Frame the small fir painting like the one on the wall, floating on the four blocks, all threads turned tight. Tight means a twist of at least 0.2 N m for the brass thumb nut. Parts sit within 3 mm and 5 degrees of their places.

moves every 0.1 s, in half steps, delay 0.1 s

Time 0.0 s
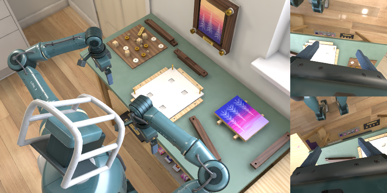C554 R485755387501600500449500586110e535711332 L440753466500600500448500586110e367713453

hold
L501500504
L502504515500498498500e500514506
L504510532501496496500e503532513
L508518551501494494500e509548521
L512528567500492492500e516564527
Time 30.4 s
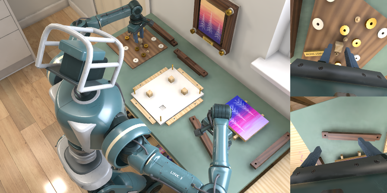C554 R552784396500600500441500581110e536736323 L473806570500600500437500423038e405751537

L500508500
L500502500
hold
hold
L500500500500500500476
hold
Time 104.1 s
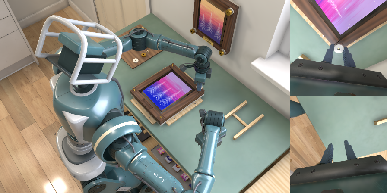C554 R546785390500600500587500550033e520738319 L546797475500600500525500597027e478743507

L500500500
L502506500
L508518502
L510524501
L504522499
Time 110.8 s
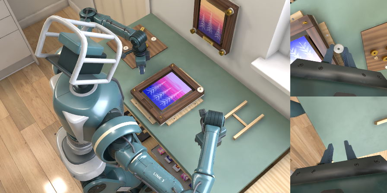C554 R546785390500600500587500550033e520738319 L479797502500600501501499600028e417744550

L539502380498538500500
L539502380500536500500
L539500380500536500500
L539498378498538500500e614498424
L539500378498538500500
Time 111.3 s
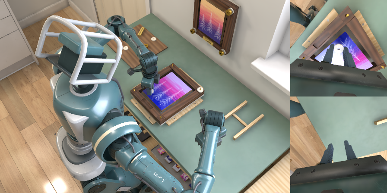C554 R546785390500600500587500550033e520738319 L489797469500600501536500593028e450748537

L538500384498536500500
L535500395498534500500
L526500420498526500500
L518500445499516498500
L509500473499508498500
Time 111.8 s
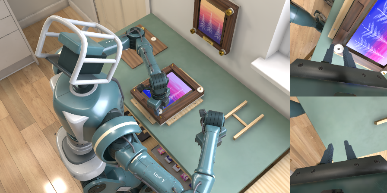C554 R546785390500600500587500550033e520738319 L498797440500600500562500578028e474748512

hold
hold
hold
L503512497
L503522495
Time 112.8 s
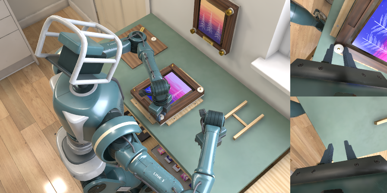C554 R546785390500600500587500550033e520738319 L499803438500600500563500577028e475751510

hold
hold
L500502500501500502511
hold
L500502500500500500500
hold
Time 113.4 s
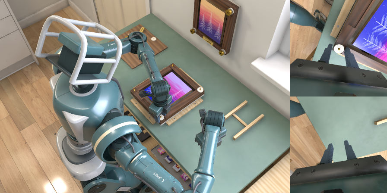C554 R546785390500600501587500550033e520738319 L499803438500600500564500577039e475751510

L501490502
L501470504
L499462518500494500500
L496468547500484500500
L496480580500474500500
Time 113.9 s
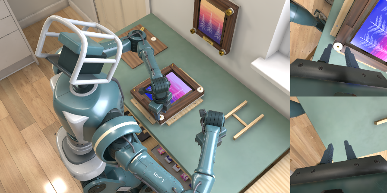C554 R546785390500600501587500550033e520738319 L499798440500600500562500578039e475749512

L496492606500466500500
L493498618500462500500
L491500624500460500500e415492582
L493500624500458500500
L494500622502460500500
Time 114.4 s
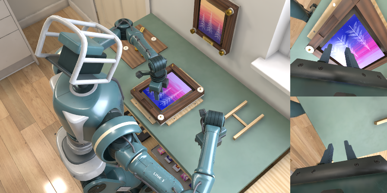C554 R546785390500600501587500550033e520738319 L498795468500600500534500594039e457747532

L494502620501460502500
L494500620500460500500
L494500620500460500500
L493500624502460500500
L494500620502460500500e442486518
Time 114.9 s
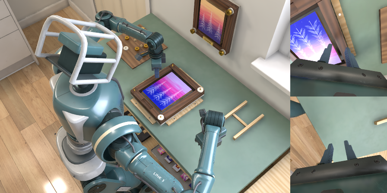C554 R546785390500600501587500550033e520738319 L496796502500600499495501600039e434746546

L496498623500460500500
L496498621500462500500
L494500622502460500500
L494500622502460499500
L494500622500460498500
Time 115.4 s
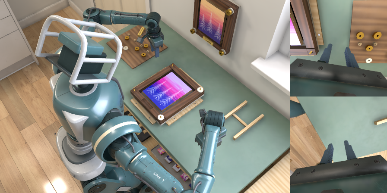C554 R546785390500600501587500550033e520738319 L495795536499600500458500591039e420744549

L496500621500460500500
L496500623502460500500e511494499
L495512608502466500500e519494499
L497530584500472500500
L501544554500482498500
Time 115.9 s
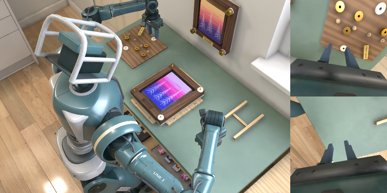C554 R546785390500600500587500550033e520737319 L493796569500600500428500570039e420743549

L502546525502492499500
L500536506
hold
hold
L500500498
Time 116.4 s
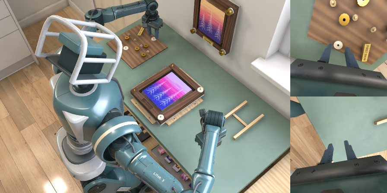C554 R546785390500600500587500550033e520738319 L493806577500600500423500563039e423746549

hold
hold
L500512500
L500524498
L500526498
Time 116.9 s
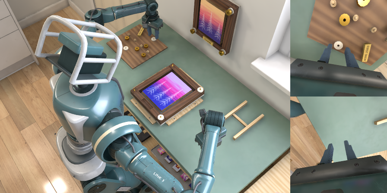C554 R546785390500600501587500550033e520738319 L493807577500600500423500563039e423747549

L500520500
L500512500
hold
hold
L502500500500500500480
hold
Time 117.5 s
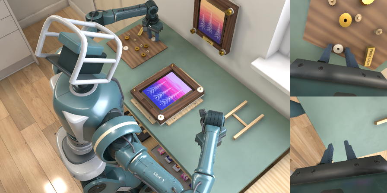C554 R546785390500600500587500550033e520738319 L493811576500600500423500563039e423749548

L500500500
hold
hold
hold
L500496500
L500480500
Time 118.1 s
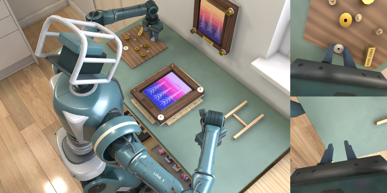C554 R546785390500600500587500550033e520738319 L493811576500600500423500563027e423748548

L500462498
L502452492500502500500
L506448483500506500500
L514456462500512502500
L523468440500520502500e508484500
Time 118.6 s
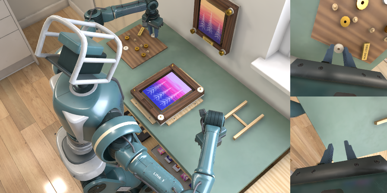C554 R546785390500600500587500550033e520738319 L494800574500600500425500566027e422745549

L534484416500528500500
L540494401500534500500
L541500395498536500500
L542502393498536500500
L542502391500538500500e547498487
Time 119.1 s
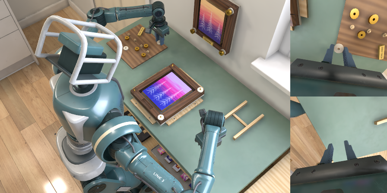C554 R546785390500600500587500550033e520738319 L504797548500600500447500585027e429745547

L541500395500536500500
L540498401498534500500
L535500412498530500500
L527500433500524500500
L517502457500516500500
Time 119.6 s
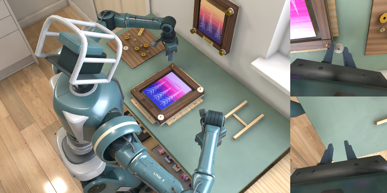C554 R546785390500600500587500550033e520738319 L514797523500600500474500597027e440745543

L507500479
L501500494
hold
hold
L506512500
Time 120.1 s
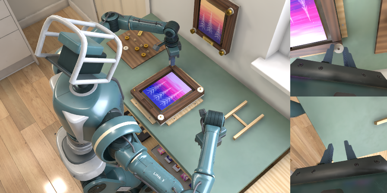C554 R546785390500600500587500550033e520738319 L516797517500600500481500598027e444745542

L509522498
L507524498
L502520499
L500518500
L500516500
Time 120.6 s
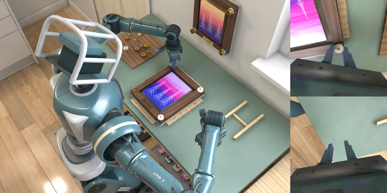C554 R546785390500600500587500550033e520738319 L517802517500600500481500598027e445748541

hold
hold
hold
L500504500500500502512
hold
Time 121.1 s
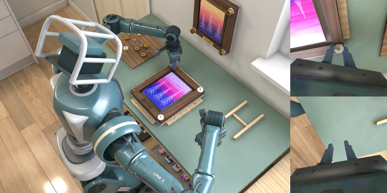C554 R546785390500600501587500550033e520738319 L517803517500600500481500598027e445748541

hold
hold
L499500506
L499484506
L494466507
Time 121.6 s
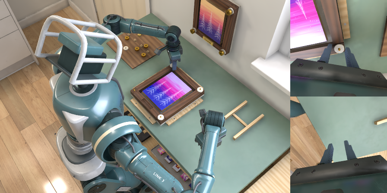C554 R546785390500600500587500550033e520738319 L517803517499600500481500598039e445748540

L478460513500496500500
L458468528500490500500e459480523
L434482547500484500500e430484532
L415494559500480500500
L405500565500478500500
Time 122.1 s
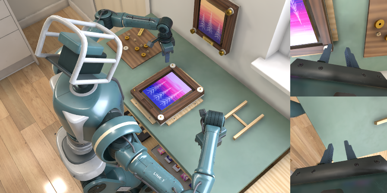C554 R546785390500600501587500550033e520738319 L506795525500600500472500596039e436744545

L405502565500476500500
L405500565500476500500
L403498564500478502500
L403500566500478502500
L407500565500478500500
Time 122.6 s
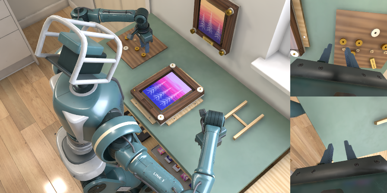C554 R546785390500600501587500550033e520738319 L477795545500600500450500587039e401742550

L407500565500478500500
L410504562500478502500
L428522550500482502500
L450540535502488500500
L472546520502494500500
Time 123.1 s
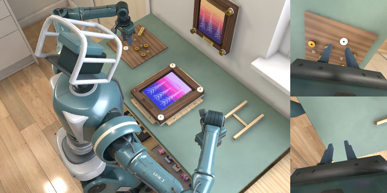C554 R546785390500600501587500550033e520738319 L455800560500600500435500576039e381739546

L492540508
L500524502
hold
hold
hold
L500514500
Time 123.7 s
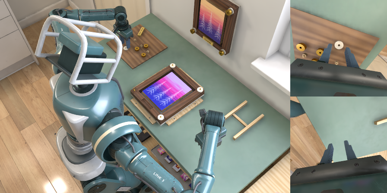C554 R546785390500600500587500550033e520738319 L454806561500600500435500576039e381740546

L498526500
L496526499
L498520500
L500512500
hold
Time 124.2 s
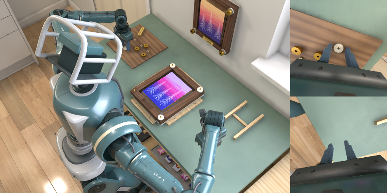C554 R546785390500600500587500550033e520738319 L454811561500600500435500576039e381740546

hold
L500500500
L500500500500500500480
hold
hold
hold
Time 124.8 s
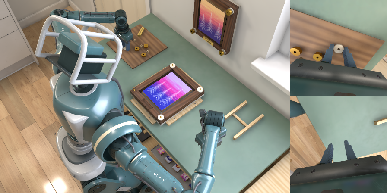C554 R546785390500600500587500550033e520738319 L454811561500600500435500576028e381741546

L500496500
L500480500
L500460498
L502448490500504500500
L503444478500510500500
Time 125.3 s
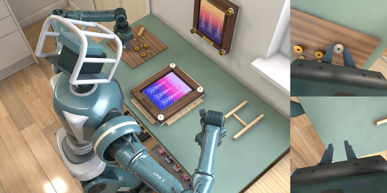C554 R546785390500600500587500550033e520738319 L454807561500600500435500576028e380740546

L508456452500520500500
L512470427500532500500
L519486402500542502500
L523496386500548502500
L522502380498552500500e540504514
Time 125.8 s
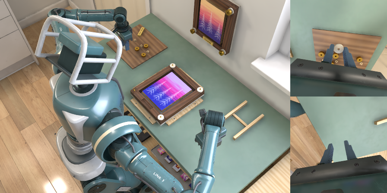C554 R546785390500600500587500550033e520738319 L457796542500600501459499591028e383740546

L522502380498552500500
L522500380498552500500
L522502380498552501500
L524502380500552502500
L524502380500552500500e621518504
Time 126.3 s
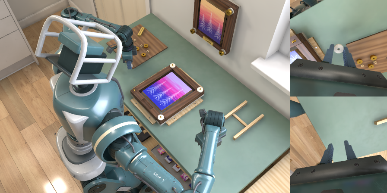C554 R546785390500600500587500550033e520738319 L463797512500600500503500600028e397742550

L522500388498548500500e621512494
L519500400498544500500
L515500423500532500500
L509500449500522500500
L504500474
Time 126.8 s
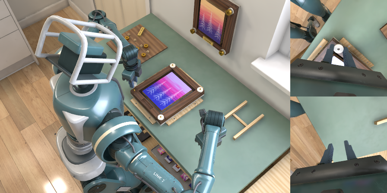C554 R546785390500600500587500550033e520738319 L468797483500600501544499590028e429747547

hold
hold
L500512500
L498522500
L498524500
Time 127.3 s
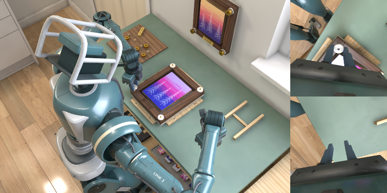C554 R546785390500600501587500550033e520738319 L468798479500600500548500588028e432749546

L498520500
L500518500
L502516500
L500510500
hold
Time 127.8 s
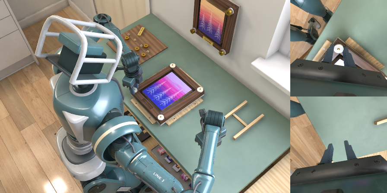C554 R546785390500600500587500550033e520738319 L468803479500600500548500588028e432751546

hold
L500504500500500500510
hold
hold
L501502504
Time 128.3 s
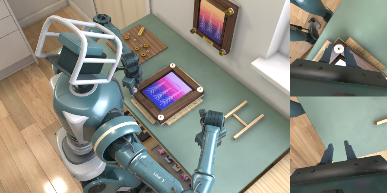C554 R546785390500600501587500550033e520738319 L468803479500600500548500587037e432751546

L501490504
L501470504
L503460519500492502500
L508466551500478500500
L514482584500464500500
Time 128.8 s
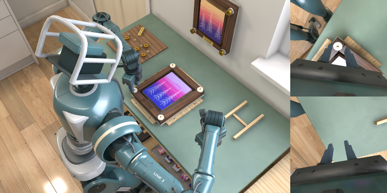C554 R546785390500600501587500550033e520738319 L469798481500600500546500589038e430748547

L518492608500452500500
L520498623500446500500
L519500627500446500500
L519500627500446500500
L521500627500444500500
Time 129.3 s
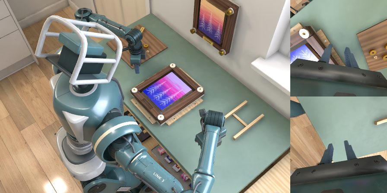C554 R546785390500600501587500550033e520738319 L474795514500600499499501600038e406744550

L520502623502446500500e477486500
L519506618502448500500e492490500
L516516593502460499500
L510532550502478499500
L504532517
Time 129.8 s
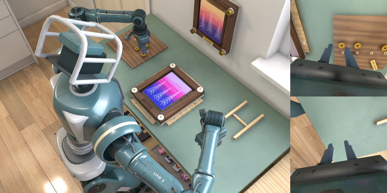C554 R546785390500600501587500550033e520738319 L479797542500600499458500591038e403742550

L501518502
L500504500500500500500
hold
hold
L502500499
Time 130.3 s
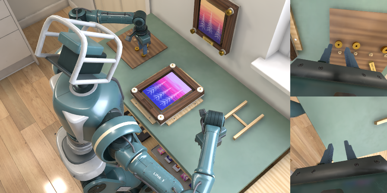C554 R546785390500600500587500550033e520738319 L479801545500600500454500589038e403744550

L502502499
L500514500
L500526500
L500530500
L500530500
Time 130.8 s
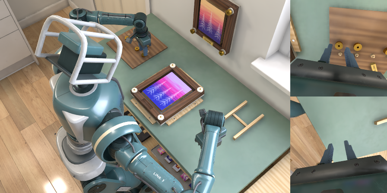C554 R546785390500600500587500550033e520738319 L479806545500600500455500589038e404745550

L500526500
L500522500
L500512500
hold
L500500500
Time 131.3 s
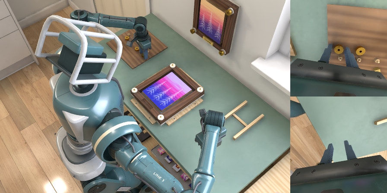C554 R546785390500600500587500550033e520738319 L479811545500600500455500589038e404746550

hold
L500500500500500500478
hold
hold
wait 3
L500496500
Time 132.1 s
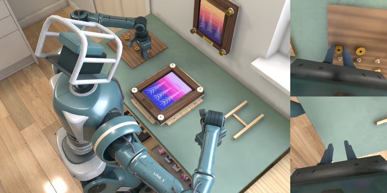C554 R546785390500600500587500550033e520738319 L479811545500600500455500589024e404746550

L500480500
L502460499
L508448492
L517446484500502500500
L538458464500504500500
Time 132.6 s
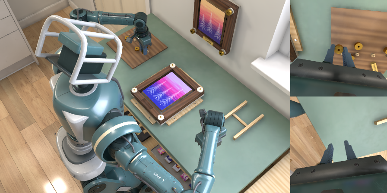C554 R546785390500600500587500550033e520738319 L481800543500600500455500589024e405744550

L558474442500508500500
L574488426500510500500e588502494
L585498418500510500500e600504486
L587500417500510500500e602504479
L588502415500510500500e605506469
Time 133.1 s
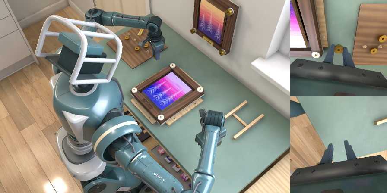C554 R546785390500600500587500550033e520738319 L499797525500600500462500592024e423745549

L588500415500510500500e603504460
L588500413498510500500e601504451
L585500416499510498500e597502444
L585500416500510498500e593502435
L588500415500510498500e591498424
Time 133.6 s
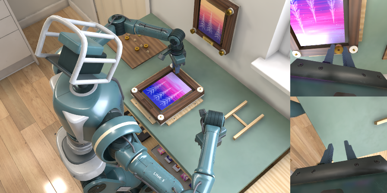C554 R546785390500600500587500550033e520738319 L525797499499600500472500596024e457746533

L588500415498510500500e585494416
L582500420498510500500e576492412
L577500425500510498500
L560500443500508498500
L540500463
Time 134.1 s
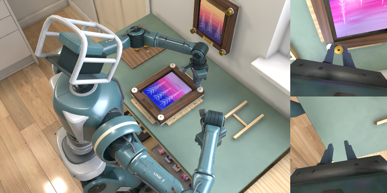C554 R546785390500600500587500550033e520738319 L546797478499600500481500598024e477744509

L520500485
hold
L500498502
hold
L500502500
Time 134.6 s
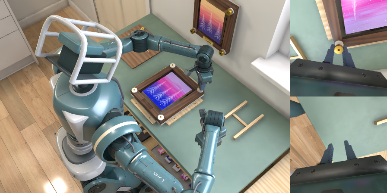C554 R546785390500600500587500550033e520738319 L548797475500600500481500598024e479744505

L500510500
L498518501
L500518502
L500514500
L500508500
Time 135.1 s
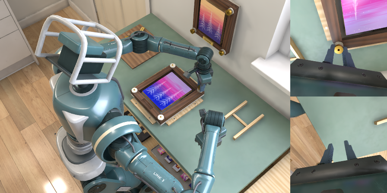C554 R546785390500600500587500550033e520738319 L548800476500600500481500598024e478746505

hold
L500504500500500500500
hold
L500504500500508500500
L500502500500550498500
L500502500499594498500
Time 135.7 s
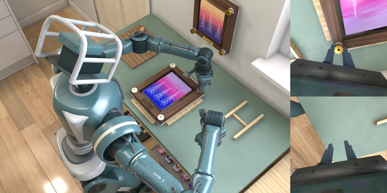C554 R546785390500600500587500550033e520738319 L548800476500600500488500599023e478746505

L500502500499614498500e501492502
L502500500499610498500
L501500502498566500500
L501500502498524500500
hold
